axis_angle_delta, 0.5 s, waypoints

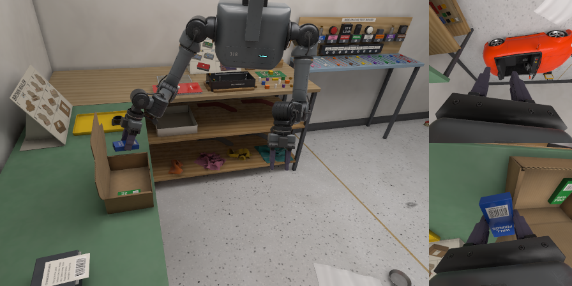R 434 -502 929, 26 -30 -92, 84 53 7, 51. L 559 127 971, 46 3 -89, 1 100 4, 44. Base. Camera 1406 -97 1632, -83 -2 -56, -6 100 5

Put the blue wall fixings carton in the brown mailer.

right position: 8.2 2.5 0.0; rotation: 0.32 0.13 -0.94 13.4; gripper: 4.6
left position: 0.0 0.0 0.0
base: 0.0 0.0 0.0
